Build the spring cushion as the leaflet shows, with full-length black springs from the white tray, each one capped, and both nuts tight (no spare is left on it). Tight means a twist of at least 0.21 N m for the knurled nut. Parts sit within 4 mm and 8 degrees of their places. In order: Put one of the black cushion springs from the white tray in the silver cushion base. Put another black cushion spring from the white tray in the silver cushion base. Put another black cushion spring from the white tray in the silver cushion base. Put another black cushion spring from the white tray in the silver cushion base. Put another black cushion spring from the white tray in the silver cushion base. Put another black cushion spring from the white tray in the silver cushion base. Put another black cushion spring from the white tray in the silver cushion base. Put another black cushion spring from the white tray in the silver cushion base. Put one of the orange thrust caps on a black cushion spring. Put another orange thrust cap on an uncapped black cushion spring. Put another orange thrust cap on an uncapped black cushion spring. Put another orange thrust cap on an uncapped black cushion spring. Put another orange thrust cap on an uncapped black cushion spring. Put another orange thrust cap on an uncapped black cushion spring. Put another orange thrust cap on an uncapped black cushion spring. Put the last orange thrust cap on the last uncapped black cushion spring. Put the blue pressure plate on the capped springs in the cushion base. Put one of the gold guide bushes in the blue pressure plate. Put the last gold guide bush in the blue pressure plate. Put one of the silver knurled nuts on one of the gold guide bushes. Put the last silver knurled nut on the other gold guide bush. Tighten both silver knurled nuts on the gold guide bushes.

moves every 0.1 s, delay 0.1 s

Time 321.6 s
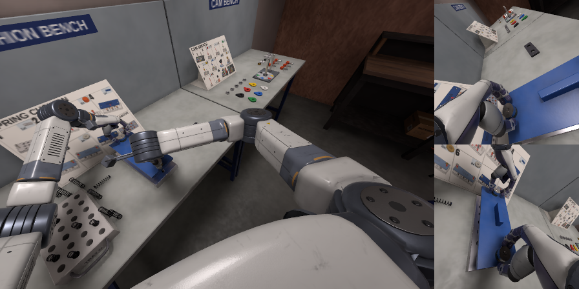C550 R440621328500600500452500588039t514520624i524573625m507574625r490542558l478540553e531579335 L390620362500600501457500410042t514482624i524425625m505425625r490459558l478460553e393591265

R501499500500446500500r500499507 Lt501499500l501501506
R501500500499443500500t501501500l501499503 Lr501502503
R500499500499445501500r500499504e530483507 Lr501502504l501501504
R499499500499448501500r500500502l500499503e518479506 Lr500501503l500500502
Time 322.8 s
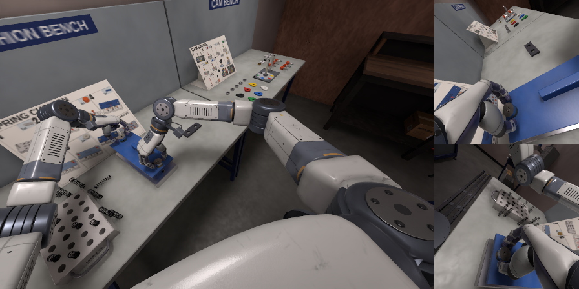C550 R440621328500600499426500433027t515524625i524566626m506566625r490540566l479538559e537573338 L390620362500600500457500410041t515481624i524425625m506425625r490460566l478461560e393591264

Rt502519494i499492497m500493497r500500498l500501499
Rt503532488i498485495m500487494r500500497l501501497
Rt504535486i497482494m499484493
Rt504535485i497480493m499482492r500500497l501501497
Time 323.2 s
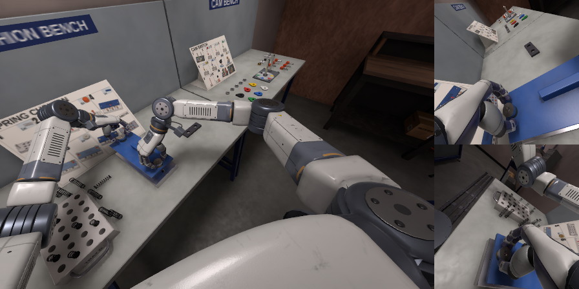C550 R440621328500600499426500433023t514527624i524566625m506566625r490540563l479539557e537573338 L390620362500600500457500410041t515481624i524425625m506425625r490460566l478461560e392591264

Rt505535485r500500497
Rt506535485l500500498
Rr500500497l500500498
hold
Rr500501497l500501498 L499501500
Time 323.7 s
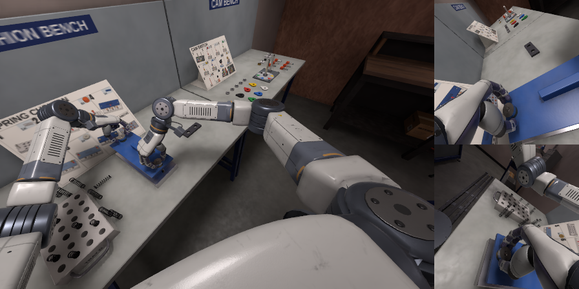C550 R440621328500600499426500433023t514527624i525565625m506566625r490540560l479540553e537573338 L390620362500600500457500410041t515481624i524425625m506425625r490460566l478461560e392591264

hold
hold
Rt507535485r499501498l500501499
hold
hold
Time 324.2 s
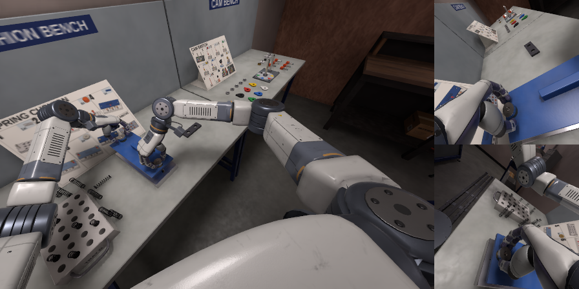C550 R440621328500600500426500433023t514527624i525565625m506565625r490542556l478542551e537573338 L390620362500600500457500410041t515481624i524425625m506425625r490460566l478461560e392591264

R500500500500507500500
R500500500500513500500
R500500500501518500500
R500500500501518500500e513493503
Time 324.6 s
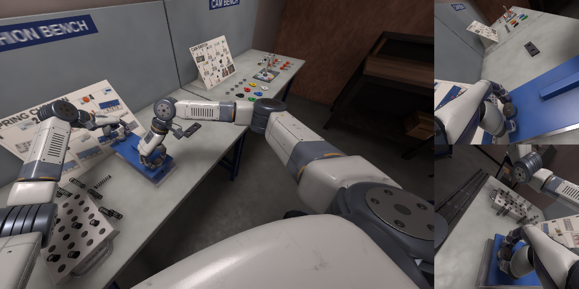C550 R440621328500600500418500443022t514527624i525564625m506566625r490542556l478542551e539573338 L390620362500600501457500410041t515481624i524425625m506425625r490460566l478461560e392591265

R499499501500519500500 L499500500
R500500502500519500500
R500499501500519500500t508536484r500501500
R500499501500517500500
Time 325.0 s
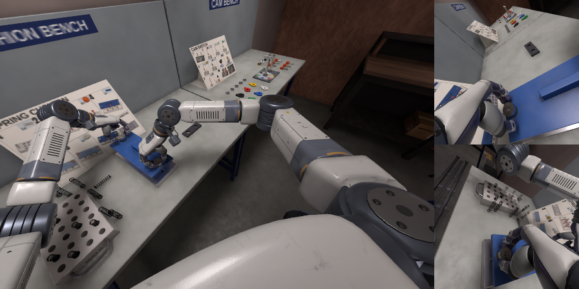C550 R440621328500600500406500465022t511528623i526563625m506566625r490542556l478542551e543570339 L389620362500600500457500410041t515481624i524425625m506425625r490460566l478461560e392591265

R499499501500512500500
Rt512535485m500481492
hold
Rt513536484
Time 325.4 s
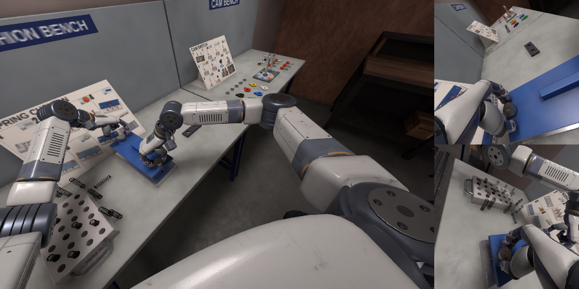C550 R440621328500600500403500474022t511528624i526563625m508566625r490543556l478542551e545570339 L389620362500600500457500410041t515481624i524425625m506425625r490460566l478461560e392591264

hold
R500500501500503500500
R500500501500509500500t513536484i495482493
R500500501500514500500
R500500501500516500500
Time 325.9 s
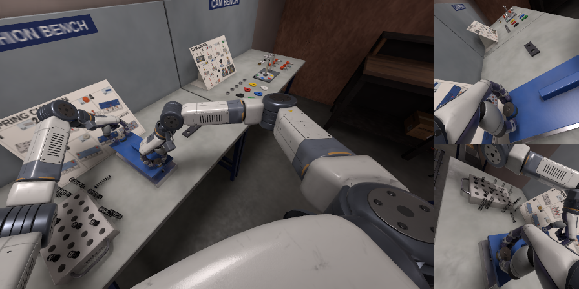C550 R440621328500600500402500483022t512527624i525563625m508566625r490543556l478542551e545570339 L389620362500600500457500410041t515481624i524425625m506425625r490460566l478461560e392591265

R500500501500516500500t514536484e502495501
R500500501500516500500
R500499501500514500500
hold
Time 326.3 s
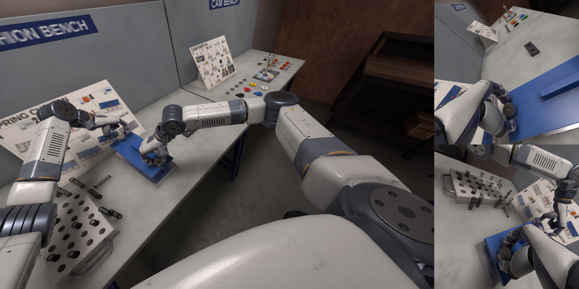C550 R440620328500600499400500502022t514527624i525563625m508566625r490543556l478542551e546568340 L389620362500600500457500410041t515481624i524425625m506425625r490460566l478461560e392591265

hold
hold
R500500501501499500500t510529489i497486495m498486494 L500500500500498500500t500504500i500495500m500495500
R500500501501497500500t504510498i499495499m499495499 L500500500500496500500
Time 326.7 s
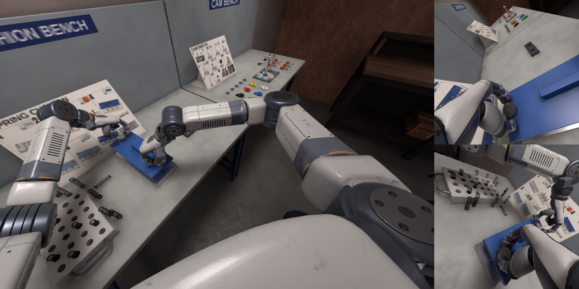C550 R440620328499600500400500504022t514527624i525564625m507566625r490543556l478542551e546568340 L389620362500600500457500410043t515482624i524424625m506424625r490460566l478461560e392591264

R500500501500496499500t500499500i500501500m500501500 L500501500500496500500t500504500
R500498501t500497500i500503500m501503500 L500499500500497500500
R500491500t500495500i500505500m501505500 L500491500
R501480500t501486500i499515500m500515500r500499502l501498502 L500478500
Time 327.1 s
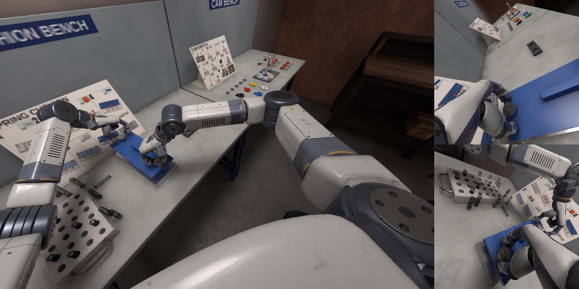C550 R440619328500600500400500500029t514524624i526567625m508569625r490543556l478542551e546568340 L389619362500600500461500408050t515486624i524421625m506420625r490460566l478461560e392592264

R501467500t501489500i498514500m499511500r500498506l501497503 L500463499
R503457501500501500500t501494500i498508500m499506500r500500505l500498505e502476503 L498453495
R508453506501504500500r500499503e508471503 L493452485499501500500
R516456512500507500500r500500502l500500503 L488457474
